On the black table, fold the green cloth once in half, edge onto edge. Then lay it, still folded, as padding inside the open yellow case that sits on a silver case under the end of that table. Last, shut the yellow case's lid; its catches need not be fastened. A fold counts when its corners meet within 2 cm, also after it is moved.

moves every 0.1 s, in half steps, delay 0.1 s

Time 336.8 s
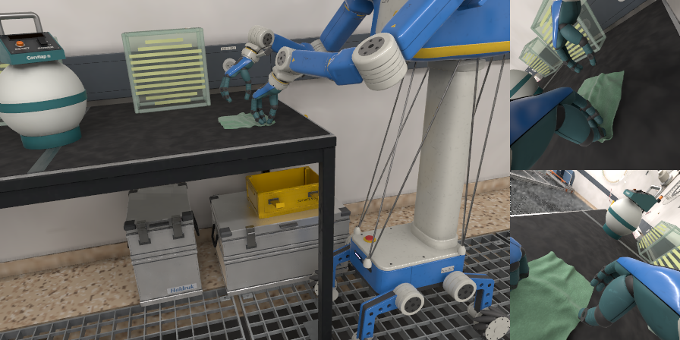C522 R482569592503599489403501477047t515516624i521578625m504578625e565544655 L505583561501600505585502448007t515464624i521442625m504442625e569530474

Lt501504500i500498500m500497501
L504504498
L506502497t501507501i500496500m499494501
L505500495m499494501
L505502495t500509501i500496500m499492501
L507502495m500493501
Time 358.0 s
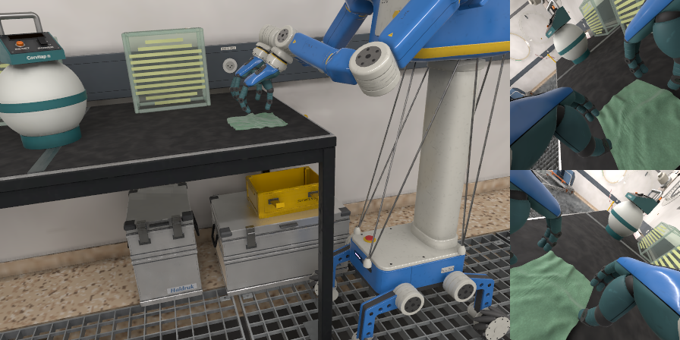C522 R491569588502599490403500477048t515515624i521578625m504578625e569546656 L499570554499599511598499518048t515485624i521422625m504422625e569536483

hold
hold
R506512497500498502500 L508512497498500502500
R507530495 L512526497498498504500
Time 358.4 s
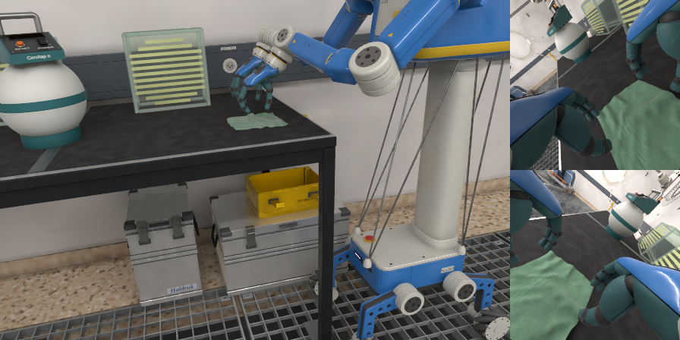C522 R491570588502599490403500477048t515515624i521578625m504578625e570546656 L499571553498599511598500518048t515485624i521422625m504422625e570536483

R509544495500498502500 L514538496498496504500
R507546495500498502500 L510542497
R504542498500498502500 L506540497
R502532500 L504530498
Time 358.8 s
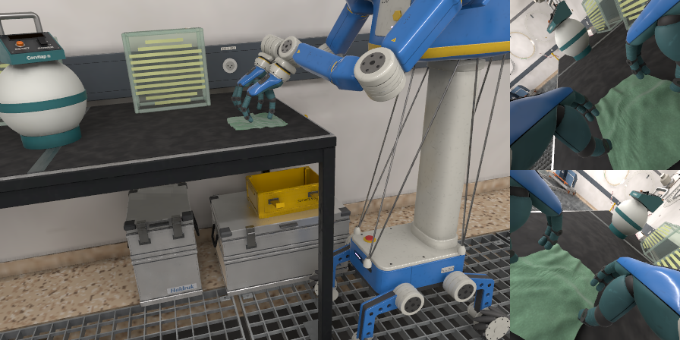C522 R492579587501599490403499475048t515515624i521578625m504578625e574548656 L500580553496599510598502520048t515485624i521422625m504422625e573540483

R502518500 L502516498
L502504500
hold
hold
hold
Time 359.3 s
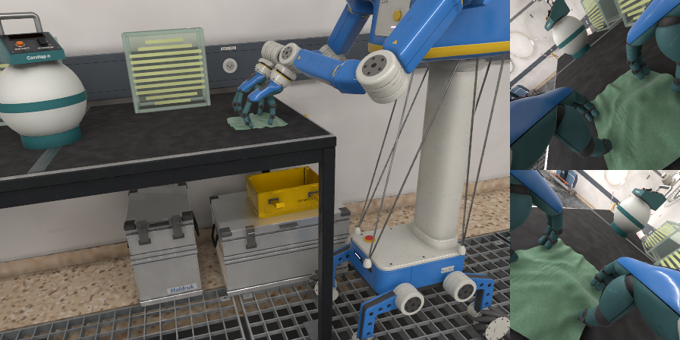C522 R492582587501599490403498475048t515515624i521578625m504578625e575549656 L501582553496599510598502520048t515485624i521422625m504422625e574540483

R502500498 L502500500
R502506498 L502506500
R502508498 L502510500
R504508498 L502508498
R504510498 L502510500
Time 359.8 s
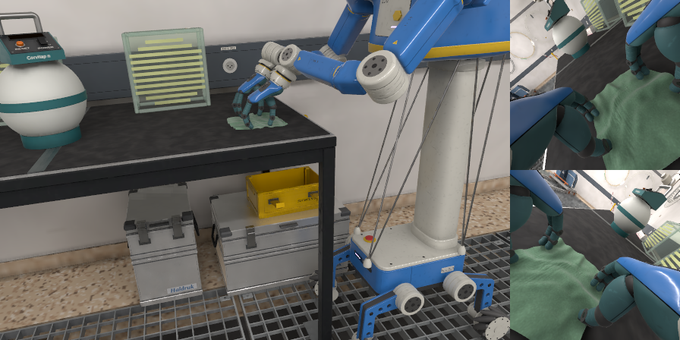C522 R492583587500599490403498475048t514515624i521578625m504578625e575549655 L500583553496599510598502520048t515485624i521422625m504422625e574541484

Rt501500500 Lt500500501
L502508498
Rm500500501 Lm500499501
hold
Rm500501501
Lt500499500
R502508500t501510499i499494499m500497500 Lt501490499i500506500m500503500
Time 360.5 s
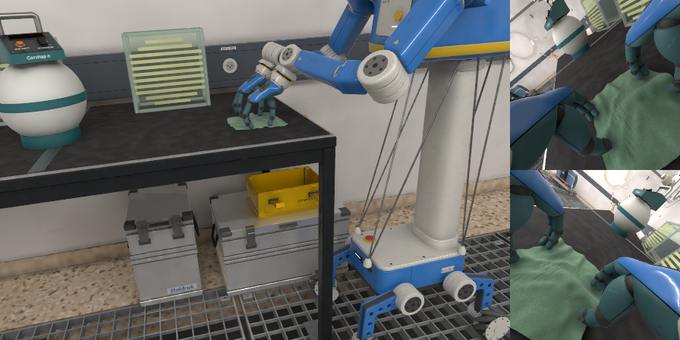C522 R492583587500599490403498475047t515515624i521578625m504578625e575549655 L501583553496599510598502520047t515484625i521422625m504422625e574541484

Rt502520497i499488498m500494499 Lt501480496i500512498m500507498
Rt502527494i499483497m500491498 L502508498t502473493i500517497m500510498
Rt502521494i500486497m500491498 L502506498t502478494i500514497m500510498
Rt501513497i500490498m500492500 Lt501488497i500510498m500507500
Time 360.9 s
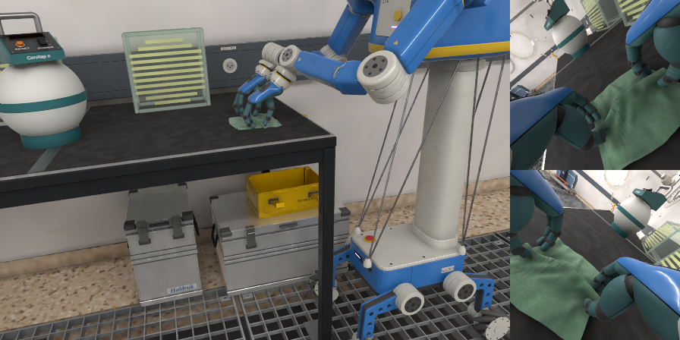C522 R492584587500599490403498475010t517540619i520561622m504569622e575549655 L500584553496599510598502520009t517459619i521438622m504431623e575541484

R504504500t500501501i500497500 L504504500t500499501i500503500m500504501
R504504500t499494503i500502502m500498502 L504504500t499505503i500499502
R502506500t499493503 Lt499507503i500498502m500500502
R502506500t499493503 L502506500t499507503m500500502
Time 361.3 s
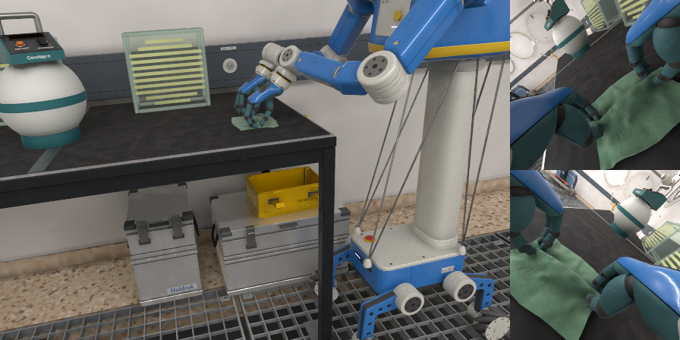C522 R492584587500599490403497475008t516539621i520560623m504563622e575549655 L500584553496599510598502520007t517460621i521440624m504436623e575541484

Rt499495502i500502501m500501502 L502508500t499506502i500498501
R504508500t499495502 Li500498501
Rt499495502m500502502 Lt499504502m500499502
Rt499494502i501503501 Lt499506502i500497501m500498502
Rt499491502i501505501m500504502 L502508498t499508502i500495501m500496502
Rt499490502i500505501m500505502 Lt499510502i500495501m500495502
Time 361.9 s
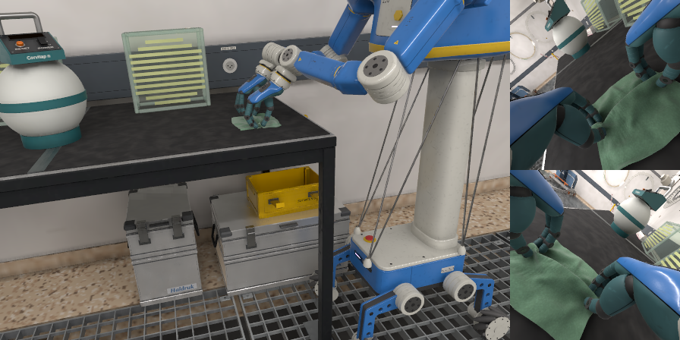C522 R492583587500599490403497475013t516535623i521564625m504563624e575549655 L500583553496599510598502520013t516465623i521436625m504437624e574541484

R502508500t499490502m500505502 L502508498t499510501i500495500m500494501
Rt499490502i500502500m500506502 Lt499510502m500494502
Rt500490501 Lt499510501
Rt500490501m500505502 Lt500509501m500496502
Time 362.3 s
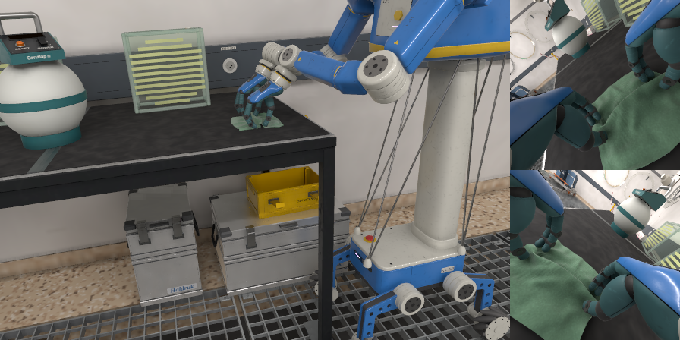C522 R492583587500599490403498475023t515529624i521567625m504567625e575549655 L500583553496599510598502520024t515472624i521432625m504433625e574541484

R502508502t500496501i500499500m500502501 L504508500t500502501i500504500m500501501
Rt500509499i500495499m500499500 Lt501491499i500505499m500501500
Rt501520495i499489497m500495499 L502508498t502480495i500511497m500505498
Rt502527491i499485495m500492497 Lt502473491i500514495m500507497
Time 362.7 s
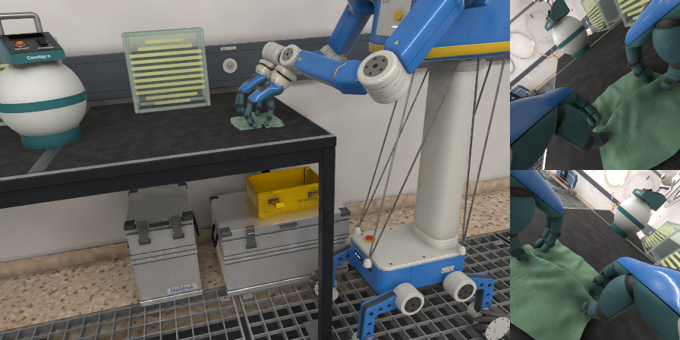C522 R493583587500599490403498475015t516534623i521562624m504565624e575549655 L501583553496599510598502520015t516466623i521437624m504435624e575541484

Lm500506498
Ri500493498m500496500 L502504500t501489496i499507498m500504500
R502504500i500492498 L504504500t501489496i499508498m500503501
Rt502511496i500491498m500498501 Li499509497m500503500
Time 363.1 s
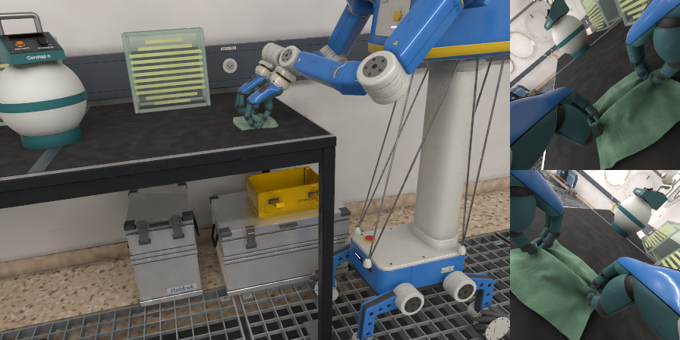C522 R492584587500599490403498475000t516544620i521558623m504558622e575549655 L500584553496599510598502520000t516456620i521441623m504440622e575541484

R502506500i500490497m500498500 L504506500t501488495i500510497m500504500
Rt501509497i500492497m500499501 L502508500t501491496i500509497
R502508500t500506498i499494498 Lt500494498i500507498m500502501
Rt500502500i499496499m500502502 Lt500496499i500505499m500501501
Rt500503500m500501502 Lt500494499i499506499
Rt502511496i500490497m500499501 Lt501486494i499511496m500504499
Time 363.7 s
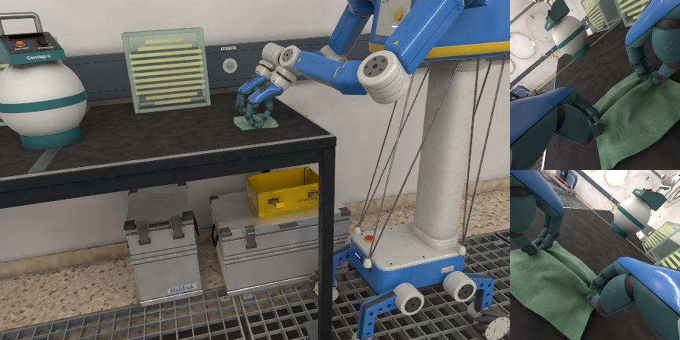C522 R492584587500599490403497475000t516544621i521557624m505556622e575549655 L500584553495599510598502520000t517457622i521442624m504442623e575541484

Rt502515494i500488496m500497500 Lt501484493i499512495m500505499
Rt502516493 Lt501484493i499513495
Ri499487495m500497500 Lm500505499
R504508500t502517493 Lt501483493
Rt502517492m500497499
Ri498486494 Lt502483492i500514495m501505499
Rt502517492m500497499 Lm501506499
R502506500 L504508498
R502498502500500496500 L502500498t501482492
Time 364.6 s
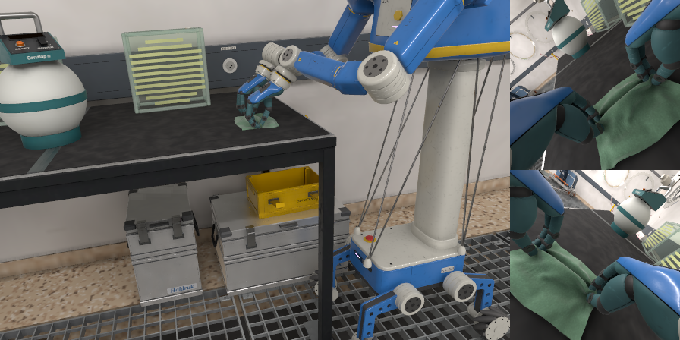C522 R492584586500599490403497475000t515544622i520557624m504554622e575550655 L500583553495599510598503520000t517457622i521442625m504443623e575541484

R500490502499500494500 L502490498502498496500i499515494m500506498
R500476500 L502478498503498496500
R502466500500498496500 L502468500t501481492
R504464500 L502464498502500498500
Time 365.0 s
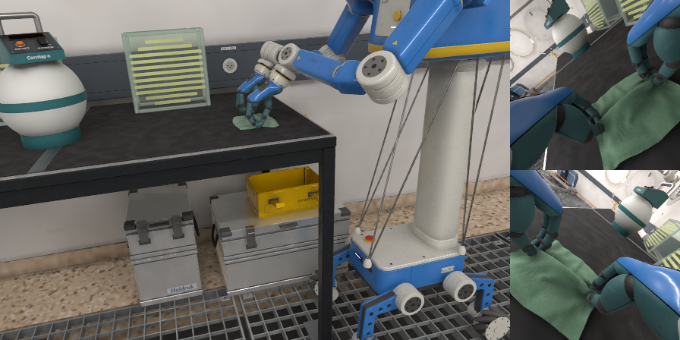C522 R492581587503599489403500475000t515544622i520557624m504554623e573548656 L500581553498599511598500521000t517457622i521442625m504444624e574540484

R502468500500500500500 L504468500t501481491m500506498
R502478498 Lt501481491i499516494
hold
L502498498t501480491m501506497
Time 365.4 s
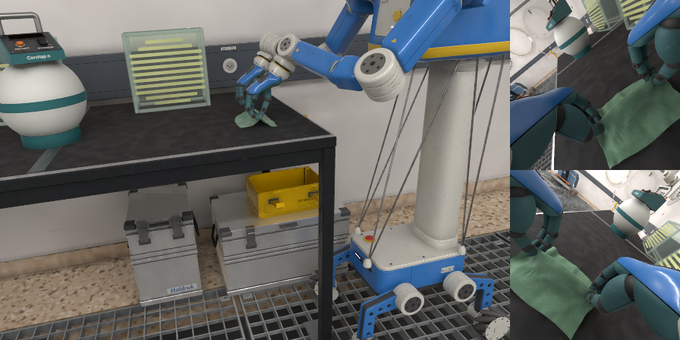C522 R492576587504599489403501474000t515544622i520557624m504554623e572548656 L500576553499599512598499521000t517457623i522442625m504444624e573539483

Li498516493m501506497
Lt501480491
Lt500490495i499509496m500500499
Lt499509500i501495499m500489501
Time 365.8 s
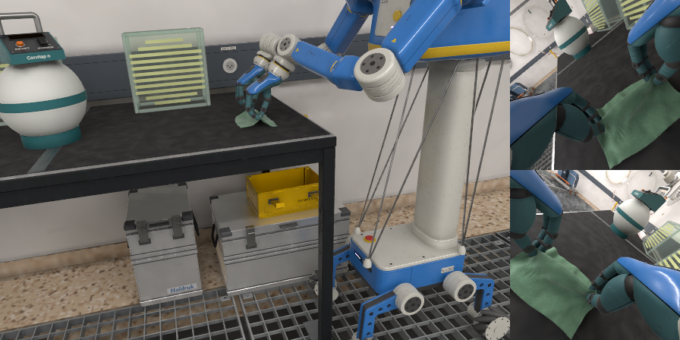C522 R492576587504599489403501474000t515544622i520557624m504554623e572548656 L500576553499599512598499521000t517457623i520442625m504444624e573539483

R502498500 Lt498522501i501485500m500483501
Lt498525502i500482501m500483501
Lt499518502i500488501m500490501
Lt500507500
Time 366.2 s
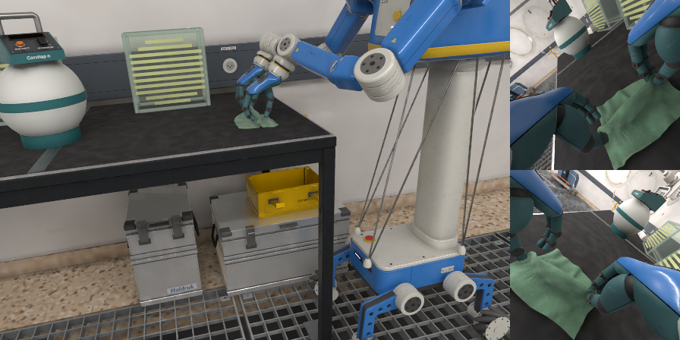C522 R492576587504599489403501474000t515544622i520557624m504554623e572548656 L500576553499599512598499521038t515479624i521426625m504426625e573539483

Lt500501500
hold
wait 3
R502508498 L500506498498500502500
R502518498 L500516498
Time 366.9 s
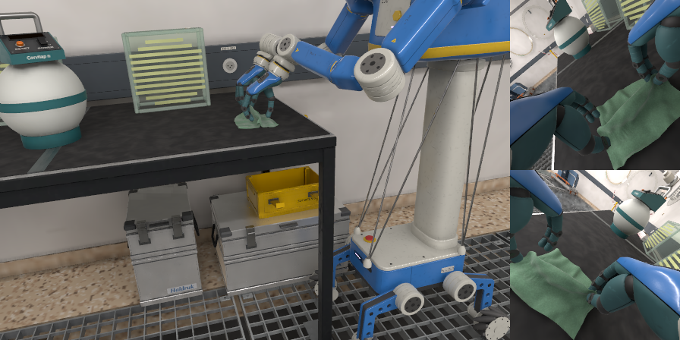C522 R492577587504599489403501474000t515544622i520557624m504554623e572548656 L500577553498599511598499521040t515481624i521426625m504425626e573539483

R504524498 L498520498498500504500
R504522498498500500500 L498518498498500504500
R502512498 L500510498
hold
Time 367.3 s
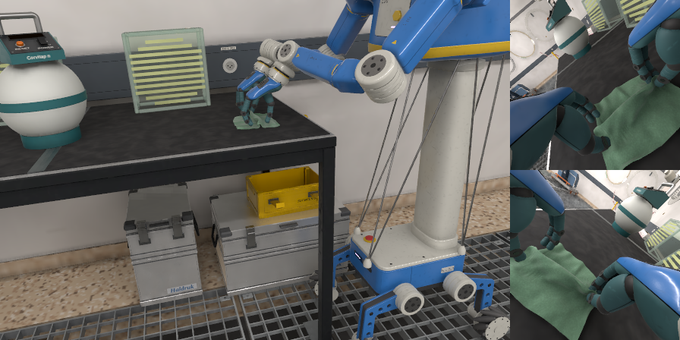C522 R492582587504599488403501474000t515544622i520557624m504554623e574549655 L499581553496599510598502521040t515480624i521426625m504425626e574541484

hold
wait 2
L498500498502502500500m500501499
L496502498t501494499i500504499m500503499
L494502499504500502500t500495500i500505500m500505500
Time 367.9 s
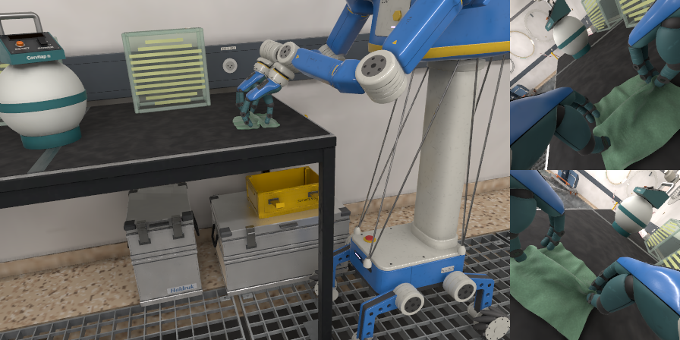C522 R492581587504599488403500474000t515544622i520557624m504554623e574549655 L499581553497599511598501520038t515479624i521427625m504426625e574540484

L494500501504500502500
L496500500t500497500i500503500m500504500
Lt501493499i500504499
Lt500499500i500501500
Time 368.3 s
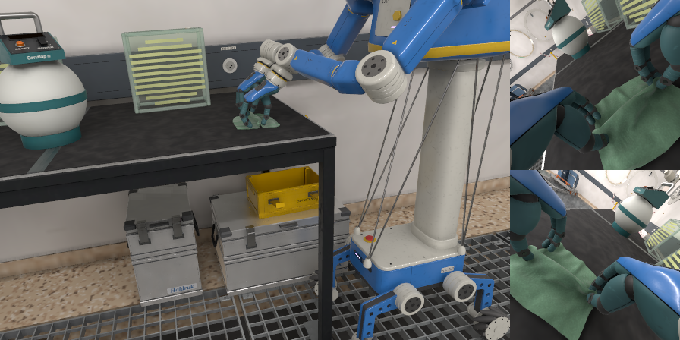C522 R492581587504599488403500474000t515544622i520557624m504554623e574549655 L497582553496599512598501520027t515474624i521432625m504431625e574541484

Lt500494499i500505499m500503499
Lt500502501i500498501m500501500
Lt500494499i500503500m500503500
L502502500t500503501i500498501m500499501
L502508500
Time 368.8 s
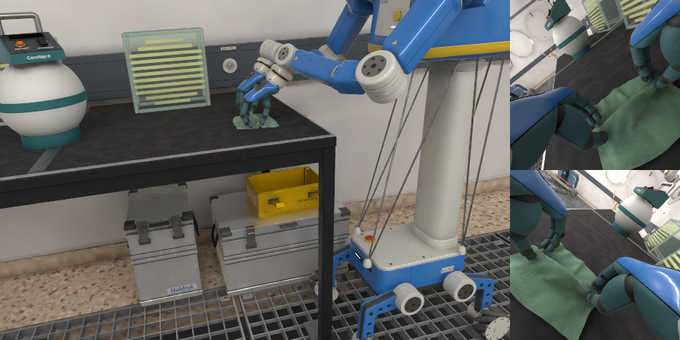C522 R492581587504599488403500474000t515544622i520557624m504554623e574549655 L497582553496599512598501520021t516470624i521434625m504434625e574541484

L502512500
L504512500
Lt500502500
L504510500m500497501
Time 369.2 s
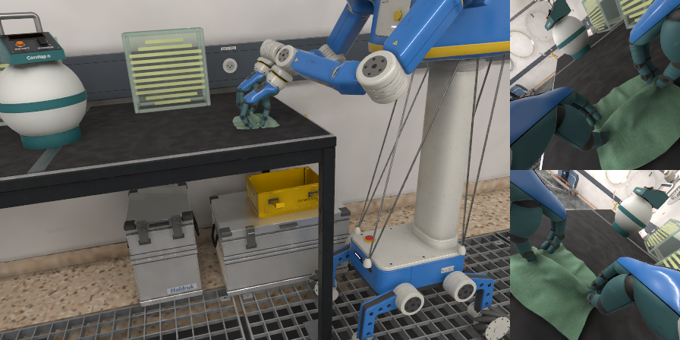C522 R493581587504599488403500474000t515544622i520557624m504554623e574549655 L497583553495599512598502520024t515472624i521432626m504434624e574541485

hold
Lt499503501
hold
Lt499504501m500497502
Lt500502501i500501500
L502508498t501493498i500506498m500501500
Lt501485496i500511497m500504499
L502506498t502481494i499513496m500506498
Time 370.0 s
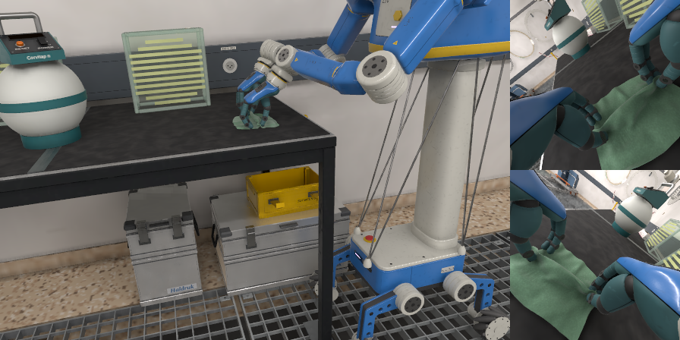C522 R493581587504599488403500474000t515544622i520557624m504554623e574549655 L497583553496599512598502520015t516466623i521438624m504435624e574541485

L504504500t501484495i499510497
L506504499t501487495i499508497m500504499
L506504499i500508497m500503500
L504504500t501490496i500508498
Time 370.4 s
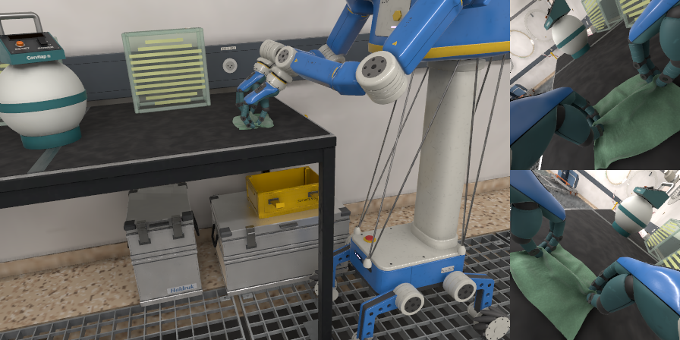C522 R492581587504599488403500474000t515544622i520557624m504554623e574549655 L497584553496599512598502520000t516457621i520443623m504441622e574541485

Lt501493497i500507498m500501501
L504506500t500496499i500505499m500500502
Lt500499500i500503500m500499502
Lt499502501i500501500m500498502
L504508500t500500501i500502500
Lt500494498i500505498m500500501
Lt501491497i500507498m500501501
Lt501485493i499511495m500504500
